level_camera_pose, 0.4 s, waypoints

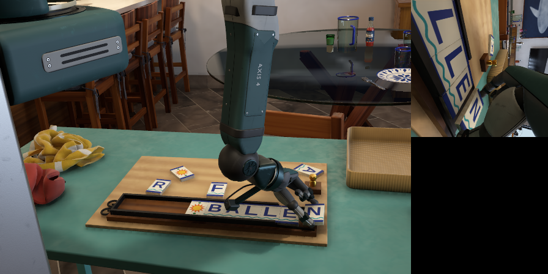R 189 545 848, 64 74 -19, 29 0 96, 44, tips 16 6 124, 14 87 125, 7 44 67. Base. Camera 590, -3 39 92, 100 7 0
R547636462564574481529500596044t500500500i500500500m500500500 B500500500

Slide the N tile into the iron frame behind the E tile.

R544638463563575480530500595030t500507500i501493500m500501498
